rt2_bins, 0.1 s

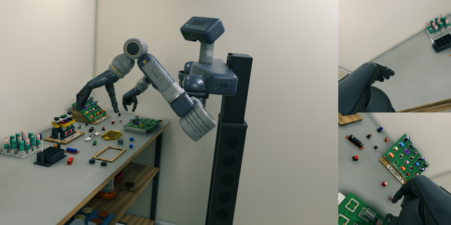R 405 -418 106, -6 -19 -98, 98 -21 -2, 13, tips 14 27 124, 15 67 126, 6 43 73, -10 40 66, -22 39 59. L 394 428 330, 0 0 -100, -100 0 0, 96, tips 15 12 123, 21 -106 124, 4 -106 125, -13 -107 122, -28 -104 102. Base. Camera 133 1589 650, 2 -97 -26, -100 -5 9

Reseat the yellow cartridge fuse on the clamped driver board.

0 127 134 128 128 128 156 222 128 128 128 128 128 128 128 128 128 128 128 128 128 128 128 128 128 128 128 128 128 0 128 128 128 128 128 128 128 128 128 128 128 128 128 128 128 128 128 128
